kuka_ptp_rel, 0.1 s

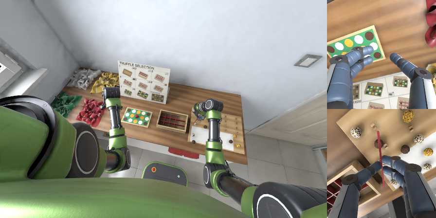R joints -6 6 96 25 -80 123, 539 -142 901, 3 -14 -99, -46 -88 11, 0, tips 0 -7 145, 12 8 147, -12 8 146. L joints 25 1 108 -26 -78 -140, 452 449 942, 0 0 -100, 39 92 0, 32, tips 0 25 145, 12 -24 146, -12 -24 147. Torso joints 720. Base. Camera 98 16 1709, 48 11 -87, 23 -97 0

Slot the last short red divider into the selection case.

R: PTP_REL {A1 -2.22, A2 -0.39, A3 0.50, A4 0.43, A5 -0.52, A6 -1.73}
L: GRIP(31.9)
